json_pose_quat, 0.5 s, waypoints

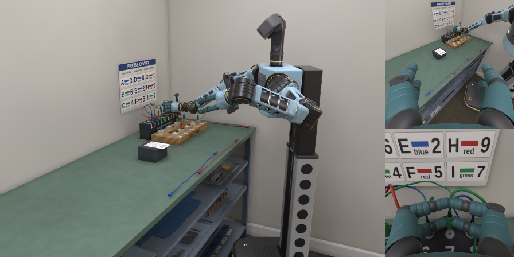R 663 -570 154, 90 -43 -5, -43 -90 0, 0, tips 19 -5 108, 19 5 107, -19 10 107, -19 -10 108. L 362 461 392, 31 -86 -40, -94 -34 0, 112, tips 19 66 131, 19 -66 131, -19 -66 131, -19 66 131. Base. Camera 443 1759 685, 1 -96 -28, -100 -1 0
{"right": {"position": [0.663, -0.570, 0.154], "rotation": [0.149, 0.707, -0.160, 0.672], "gripper": 0.000, "thumb": [0.019, -0.005, 0.108], "index": [0.019, 0.005, 0.107], "middle": [-0.019, 0.010, 0.107], "ring": [-0.019, -0.010, 0.108]}, "left": {"position": [0.362, 0.461, 0.392], "rotation": [0.312, 0.686, -0.482, 0.448], "gripper": 0.112, "thumb": [0.019, 0.066, 0.131], "index": [0.019, -0.066, 0.131], "middle": [-0.019, -0.066, 0.131], "ring": [-0.019, 0.066, 0.131]}, "base": [0.000, 0.000, 0.000]}

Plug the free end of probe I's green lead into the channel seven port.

{"right": {"position": [0.663, -0.570, 0.140], "rotation": [0.146, 0.710, -0.162, 0.670], "thumb": [0.019, 0.004, 0.100], "index": [0.019, -0.008, 0.096], "middle": [-0.019, -0.004, 0.095], "ring": [-0.019, 0.004, 0.096]}, "left": {"rotation": [0.311, 0.688, -0.483, 0.444]}}
